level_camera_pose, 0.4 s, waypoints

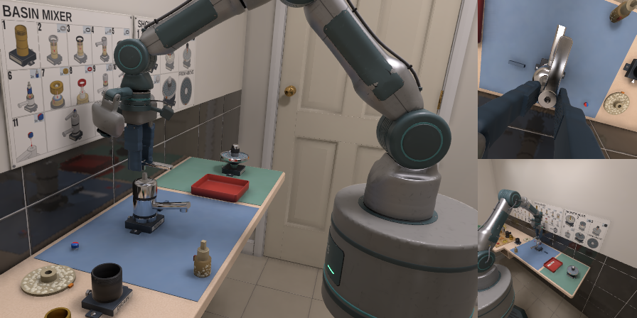R -221 304 876, -1 100 0, -29 -1 -96, 29. Base. Camera 472, 2 30 95, 100 -7 0
R445576469499600500471499404029 B500500500

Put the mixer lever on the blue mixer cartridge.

R448578472499600500471499404018
